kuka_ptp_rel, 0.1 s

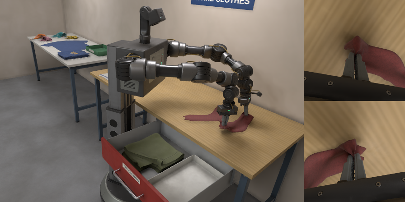R joints 92 -19 -121 48 -66 23 38, 576 64 240, -1 2 -100, -83 -55 0, 4. L joints 91 24 -113 65 -58 2 125, 692 272 240, 25 -3 -97, -14 -99 0, 4. Torso joints 774. Base. Camera 632 -1236 968, -35 83 -44, 91 40 4

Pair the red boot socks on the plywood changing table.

R: PTP_REL {A1 1.18, A2 1.01, A3 2.49, A4 3.42, A5 -0.77, A6 -0.95, A7 2.02}
R: GRIP(0.0)
L: PTP_REL {A1 1.56, A2 1.93, A3 0.27, A4 3.77, A5 -1.08, A6 -0.55, A7 1.35}
L: GRIP(5.3)
